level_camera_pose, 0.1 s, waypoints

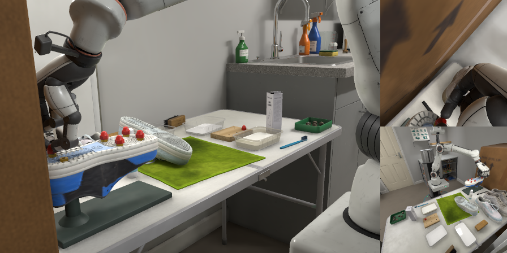R -269 213 682, 0 100 0, -87 0 49, 2, tips 25 49 155, 26 81 157, 9 65 89, -14 61 80, -31 59 72. Base. Camera 1072, -1 24 97, 100 3 0
R433553420500600500413500549002t500500500i500500500m500500500r500500500l500500500 B500500500

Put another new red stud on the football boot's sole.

R433553421500600500412500548000t500505498i501496498l501500501
